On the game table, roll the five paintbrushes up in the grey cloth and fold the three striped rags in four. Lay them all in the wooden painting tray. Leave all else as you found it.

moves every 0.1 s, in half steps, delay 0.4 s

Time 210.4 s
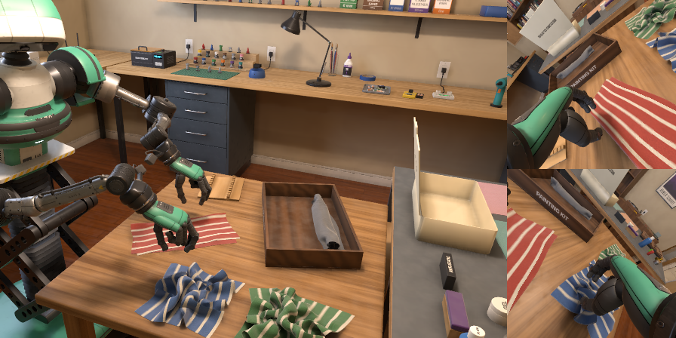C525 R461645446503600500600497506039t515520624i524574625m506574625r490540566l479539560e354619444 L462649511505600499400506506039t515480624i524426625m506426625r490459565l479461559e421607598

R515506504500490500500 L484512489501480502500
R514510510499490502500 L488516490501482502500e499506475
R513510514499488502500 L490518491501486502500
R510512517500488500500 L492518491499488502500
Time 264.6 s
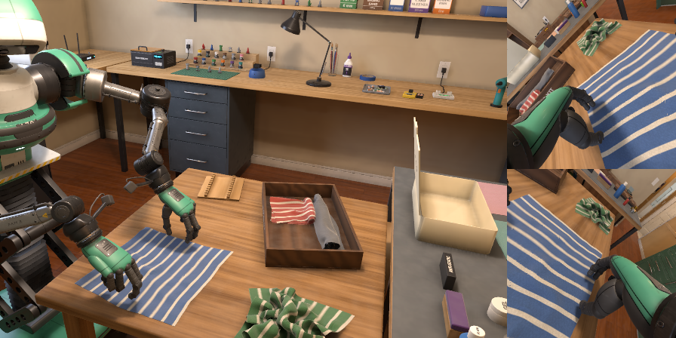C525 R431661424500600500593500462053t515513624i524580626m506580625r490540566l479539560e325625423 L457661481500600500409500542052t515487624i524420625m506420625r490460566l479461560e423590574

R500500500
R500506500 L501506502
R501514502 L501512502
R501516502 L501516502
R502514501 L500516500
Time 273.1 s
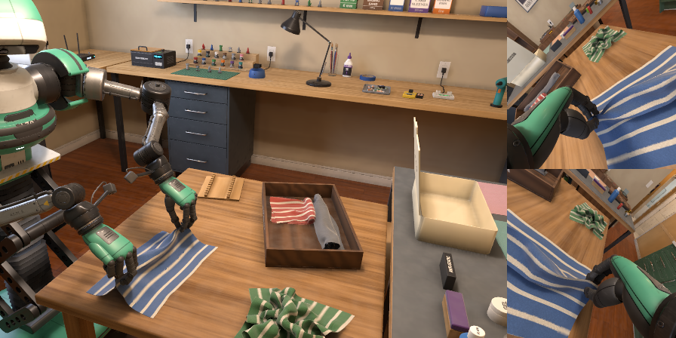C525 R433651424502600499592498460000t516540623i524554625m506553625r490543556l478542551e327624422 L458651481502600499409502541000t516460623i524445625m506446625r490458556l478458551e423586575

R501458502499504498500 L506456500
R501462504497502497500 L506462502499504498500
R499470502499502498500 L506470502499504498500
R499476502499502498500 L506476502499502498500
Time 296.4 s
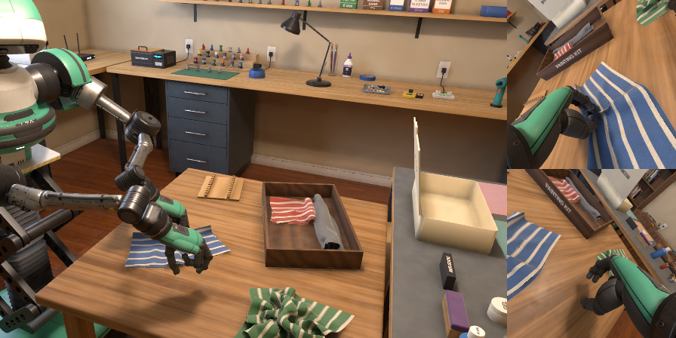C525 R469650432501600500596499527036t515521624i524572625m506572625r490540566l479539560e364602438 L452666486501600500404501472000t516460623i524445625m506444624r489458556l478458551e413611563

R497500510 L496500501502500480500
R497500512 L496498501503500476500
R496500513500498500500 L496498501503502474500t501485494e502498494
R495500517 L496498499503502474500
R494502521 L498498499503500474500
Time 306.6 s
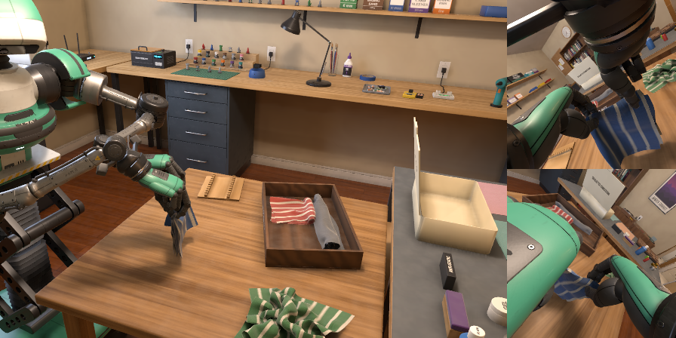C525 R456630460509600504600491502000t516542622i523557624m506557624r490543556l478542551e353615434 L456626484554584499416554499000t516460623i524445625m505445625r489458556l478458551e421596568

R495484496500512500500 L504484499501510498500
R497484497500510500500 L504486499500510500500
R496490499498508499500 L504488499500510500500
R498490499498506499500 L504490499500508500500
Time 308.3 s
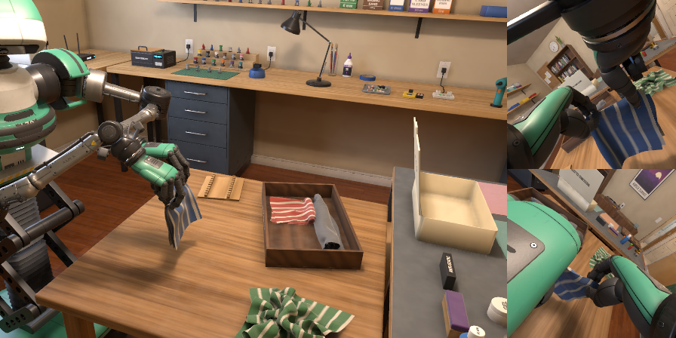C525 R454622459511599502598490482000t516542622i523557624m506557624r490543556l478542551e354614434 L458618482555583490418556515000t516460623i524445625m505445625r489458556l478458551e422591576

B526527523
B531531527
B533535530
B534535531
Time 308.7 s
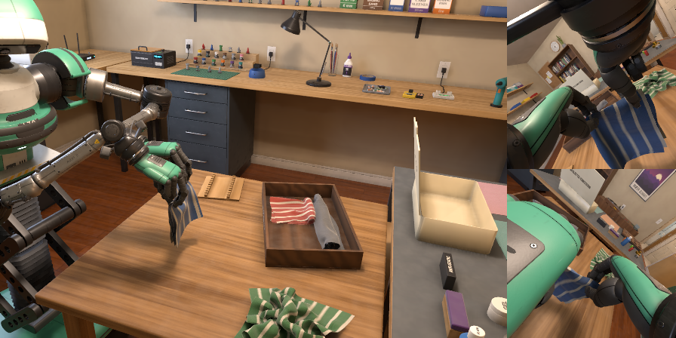C525 R457622461511599502598489484000t516542622i523557624m506557624r490543556l478542551e359614436 L461618485555583491418556514000t516460623i524445625m505445625r489458556l478458551e424591579

B533534530
B530531528
B526527524
B521521519
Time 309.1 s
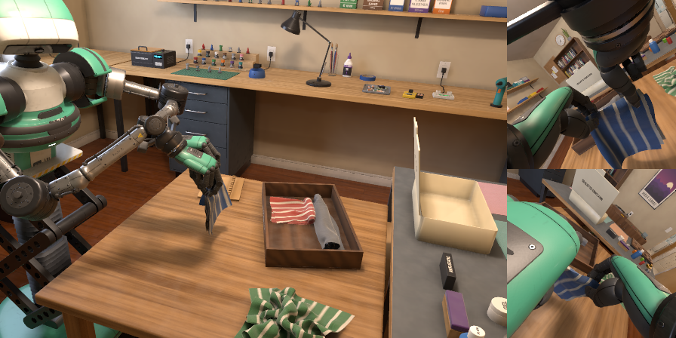C525 R479623479510599503599490491000t516542622i523557624m506557624r490543556l478542551e381614446 L481618503556583495417556507000t516460623i524445625m505445625r489458556l478458551e436591593

B514514512
B506506506
L495496496
hold
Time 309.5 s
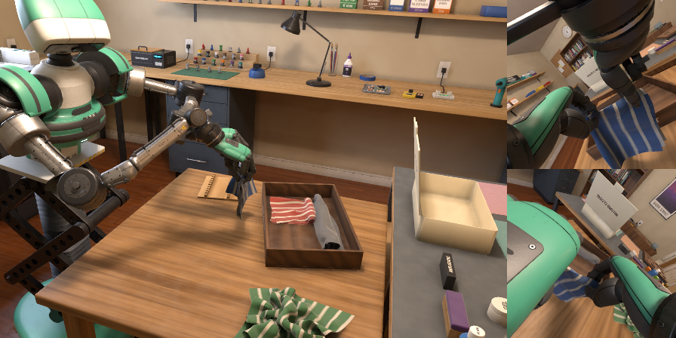C525 R500623500510599503600490499000t516542622i523557624m506557624r490543556l478542551e405614458 L500619524556583499417556501000t516460623i524445625m505445625r489458556l478458551e447591610

hold
hold
hold
hold
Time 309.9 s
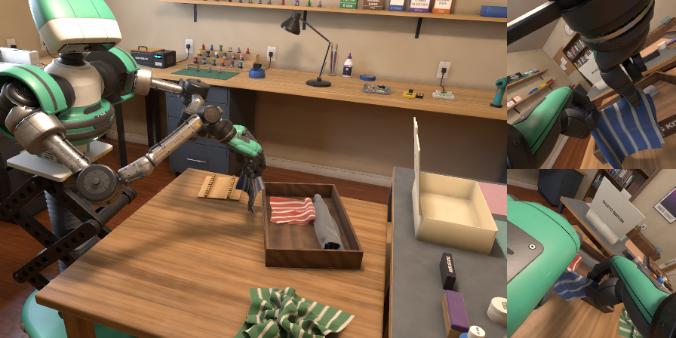C525 R506623506510599503600490502000t516542622i523557624m506557624r490543556l478542551e411614462 L505619530556583500417556499000t516460623i524445625m505445625r489458556l478458551e450591615

hold
hold
hold
hold
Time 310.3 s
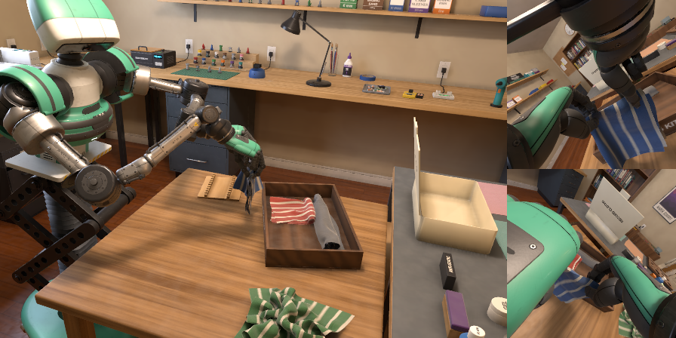C525 R505623506510599504599490502000t516542622i523557624m506557624r490543556l478542551e411614462 L504618530556583501417556499000t516460623i524445625m505445625r489458556l478458551e450591615

hold
hold
hold
hold
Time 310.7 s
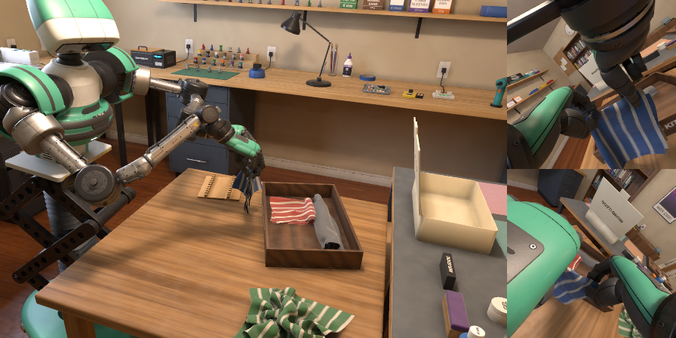C525 R505622506510599504599490502000t516542622i523557624m506557624r490543556l478542551e411614462 L504618530556583501417556499000t516460623i524445625m505445625r489458556l478458551e450591615

hold
hold
hold
hold
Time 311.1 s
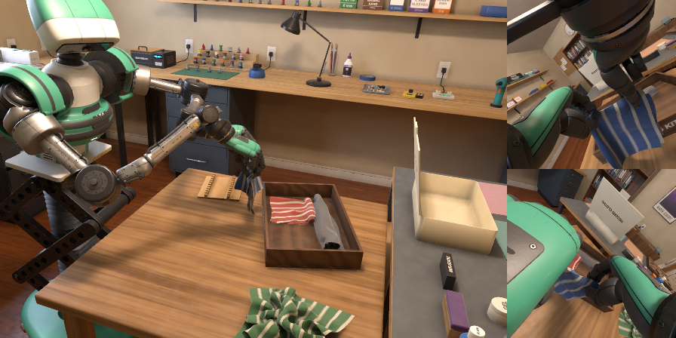C525 R505622506510599504599490502000t516542622i523557624m506557624r490543556l478542551e411614462 L504618530556583501417556499000t516460623i524445625m505445625r489458556l478458551e450591615

hold
hold
hold
hold
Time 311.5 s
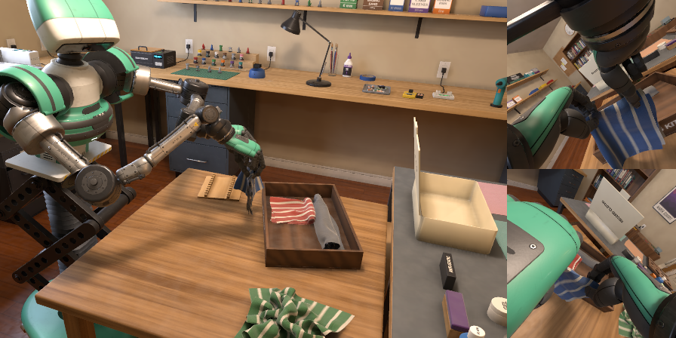C525 R505622506510599504599490502000t516542622i523557624m506557624r490543556l478542551e411614462 L504618530556583501417556499000t516460623i524445625m505445625r489458556l478458551e450591615

hold
R500498500 L500498500
R500496500e506508500 L500496500e504508501
Re511516499 Le508514500
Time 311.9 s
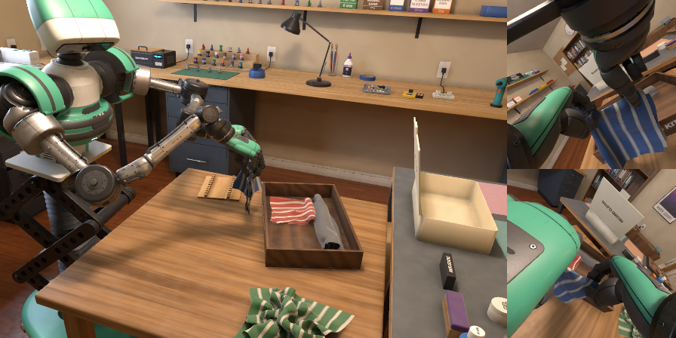C525 R505622506510599504599490502000t516542622i523557624m506557624r490543556l478542551e411614462 L504618530556583501417556499000t516460623i524445625m505445625r489458556l478458551e450591615

Re516522496 Le510520501
R500494500e518522497 Le513522500
Re521526498 Le515526500
Re525530499 L498494501e517530499
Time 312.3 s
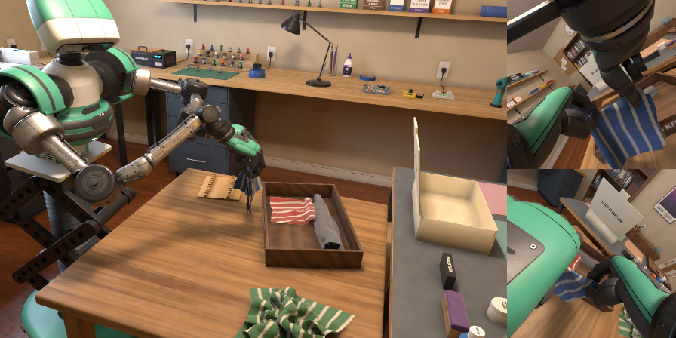C525 R505622506510599504599490502000t516542622i523557624m506557624r490543556l478542551e412614462 L504618530556583501417556499000t516460623i524445625m505445625r489458556l478458551e450592615

Re528532498 Le520534497
Re530532498 Le520536495
Re532532499 L500498500e521534494
Re531532501 Le523534494
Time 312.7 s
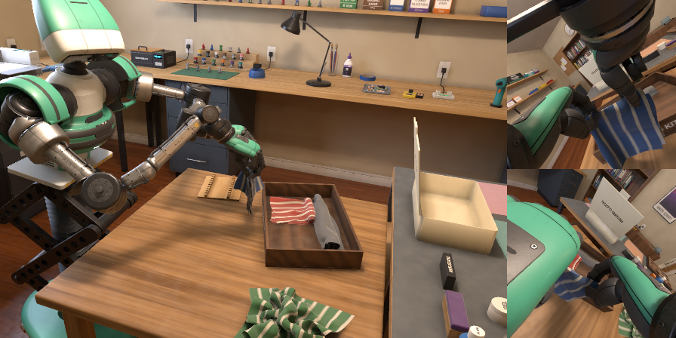C525 R505622506510599504599490502000t516542622i523557624m506557624r490543556l478542551e415619461 L504618529556583501417556499000t516460623i524445625m505445625r489458556l478458551e453597615

Re533532501 Le523536492
R500498500e533530501 Le521534492
Re529526502 L500500500e519532491
R500498500e525522501 Le517528492
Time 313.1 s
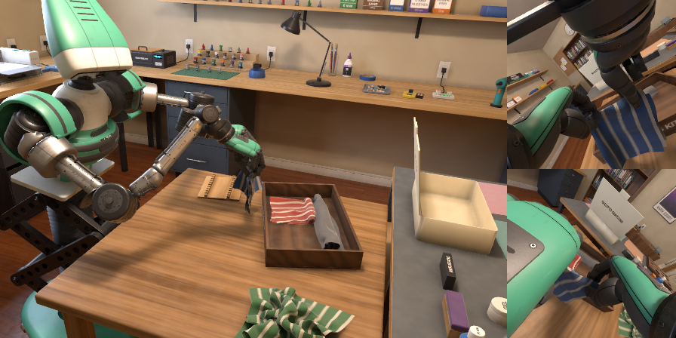C525 R505622506510599504599490502000t516542622i523557624m506557624r490543556l478542551e421626461 L504618530556583501417556499000t516460623i524445625m505445625r489458556l478458551e457604614

R498500499e520518502 Le515522492
Re516516501 L498502499e512518495
R500500500 Le507512496
hold
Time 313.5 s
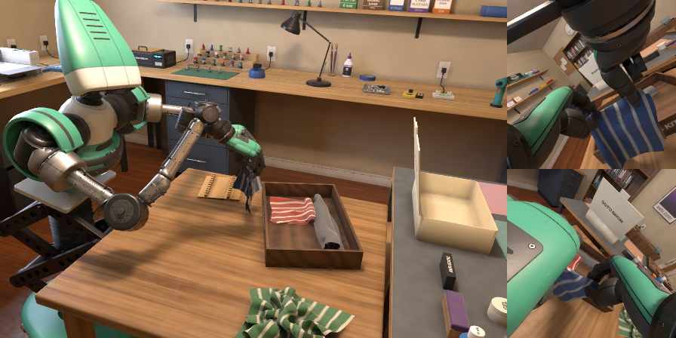C525 R505622506510599504599490502000t516542622i523557624m506557624r490543556l478542551e428632462 L504618530556583501417556499000t516460623i524445625m505445625r489458556l478458551e462611612

hold
L499500502
hold
hold
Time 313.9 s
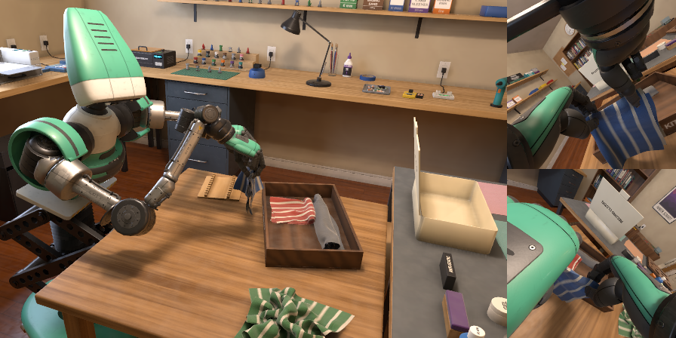C525 R505622506510599504599490502000t516542622i523557624m506557624r490543556l478542551e431636462 L504618529556583501417556499000t516460623i524445625m505445625r489458556l478458551e464615611

L500502500
hold
hold
hold
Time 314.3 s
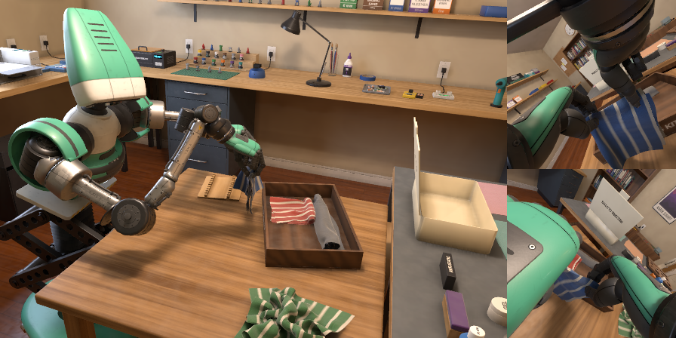C525 R505622506510599504599490502000t516542622i523557624m506557624r490543556l478542551e431635462 L504618530556583500417556498000t516460623i524445625m505445625r489458556l478458551e464615611

hold
hold
hold
hold
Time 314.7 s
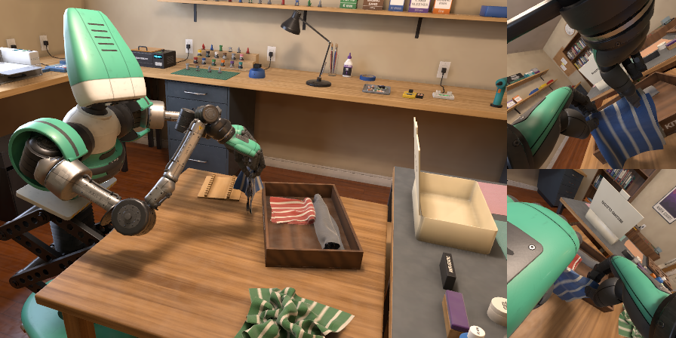C525 R505622506510599504599490502000t516542622i523557624m506557624r490543556l478542551e431636462 L504618530556583501417556498000t516460623i524445625m505445625r489458556l478458551e464615611

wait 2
R498502487e495496480 L497502489
R495502474e492492464 L495504476
R494502465e488496463 L494504465
R494502465 L494504463
R494502465 L494506463
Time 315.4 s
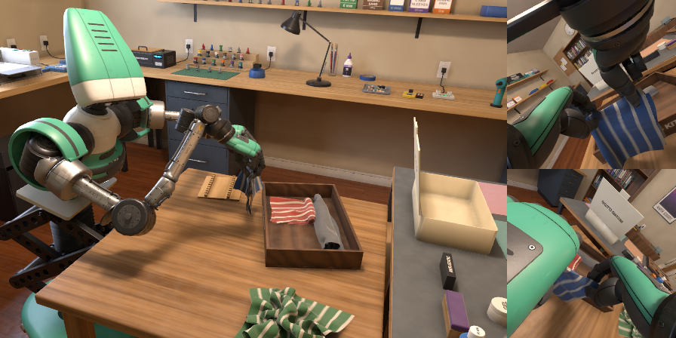C525 R505622506510599504599490502000t516542622i523557624m506557624r490543556l478542551e431636462 L504618530556583501417556498000t516460623i524445625m505445625r489458556l478458551e464615611

R494504465500502500500 L494506465500502500500
R494504463 L494506465
R494502465 L494506463
R494502463 L494506463
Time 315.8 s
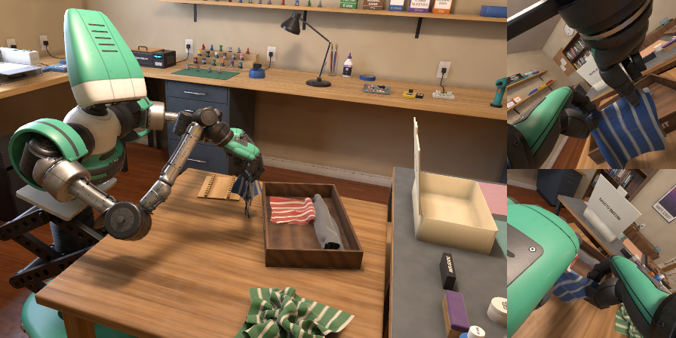C525 R504623500510599504599490502000t516542622i523557624m506557624r490543556l478542551e429635455 L503619523556583501417556498000t516460623i524445625m505445625r489458556l478458551e466616604

R496506463 L494508463
R496510465 L496512465e500496471
R497512468 L499518468501502498500
R500518471 L500520471
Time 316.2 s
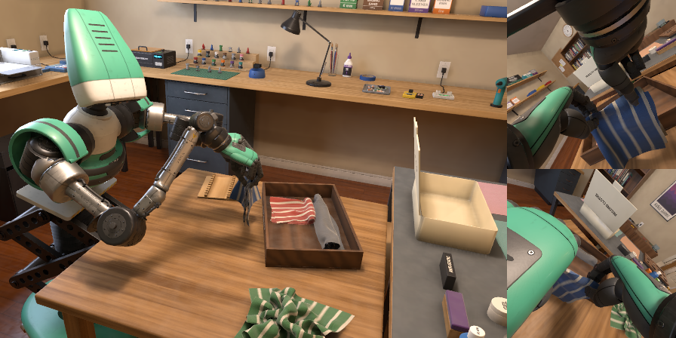C525 R503624492510599504599490501000t516542622i523557624m506557624r490543556l478542551e426636451 L502621516556583500417556499000t516460623i524445625m505445625r489458556l478458551e467616597

R502522473 L502524473500500500500
R505524474 L505526474
R511524478 L511526478
R520524483 L517524484
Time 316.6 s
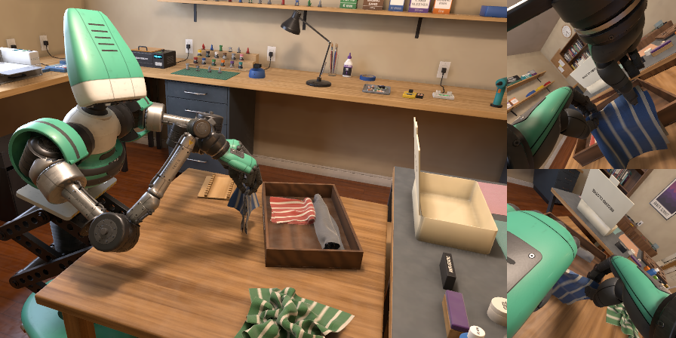C525 R502625485510599504599490501000t516542622i523557624m506557624r490543556l478542551e422638447 L502623508556583500417556500000t516460623i524445625m505445625r489457556l478458551e467616590

R526522489 L526520489
R531518494 L531516494
R532514499 L534514499
R533512501 L535514500
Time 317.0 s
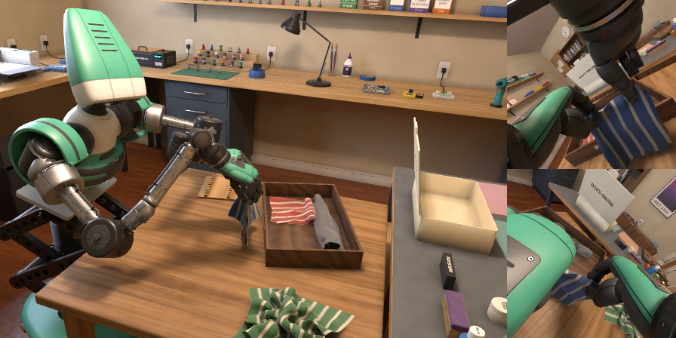C525 R503630479510599504599490501000t516542622i523557624m506557624r490543556l478542551e419640445 L503629503556583500417556500000t516460623i524445625m505445625r489457556l478458551e466618586

R533512501 L534512499e501498504
R534514499 L534512499e503496505
R533512501 L535512500
R533514501 L535514500
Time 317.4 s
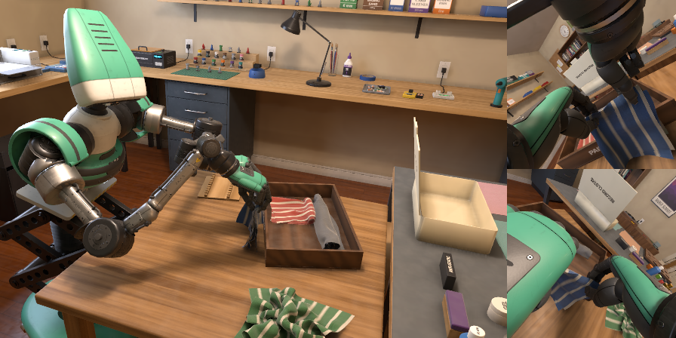C525 R509634478510599504599490501000t516542622i523557624m506557624r490543556l478542551e420640446 L508632501556583500417556500000t516460623i524445625m505445625r489457556l478458551e466620586

R534512499501502498500 L533512501
R532514499 L531514501
R531516501 L533516501
R531520501 L532518499
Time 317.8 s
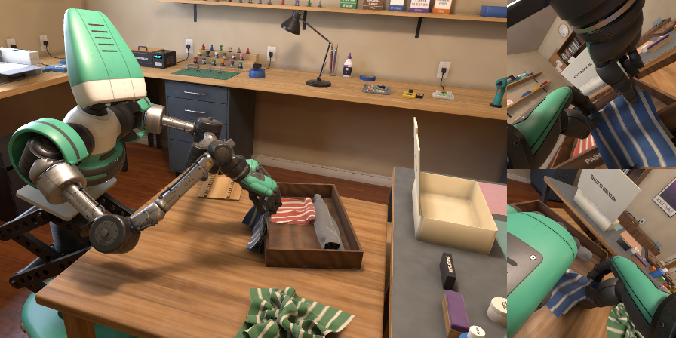C525 R516638478510599504600490501000t516542622i523557624m506557624r490543556l478542551e423639449 L517636501556583501417556500000t516460623i524445625m505445625r489457556l478458551e466620586

R531520501 L532518499499500502500
R530518498501500498500 L529518500
R527518500 L529520500
R527520500502500499500 L529522500e499500498
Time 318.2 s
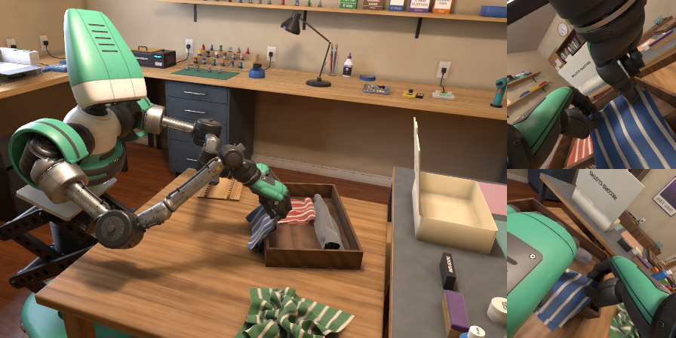C525 R523640478510599504599490500000t516542622i523557624m506557624r490543556l478542551e426638452 L523638501556583500417556500000t516460623i524445625m505445625r489457556l478458551e466621586

R529522500 L529522500498502499500
R529520500502500499500 L529520500498502501500
R529522500502500499500 L529524502496502501500
R529522500503500497500 L529522502496502501500
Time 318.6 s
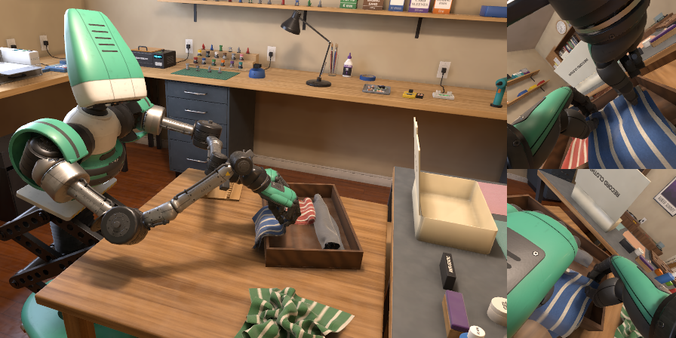C525 R530645478511599504599489500000t516542622i523557624m506557624r490543556l478542551e428637455 L530643501555584501416555500000t516460623i524445625m505445625r489457556l478458551e465623585

R527522500504500495500 L529522502494504500500
R525520499506500495500 L527522502494504500500
R523518500505498497500 L525522501494504498500
R519516499 L521518500494504498500
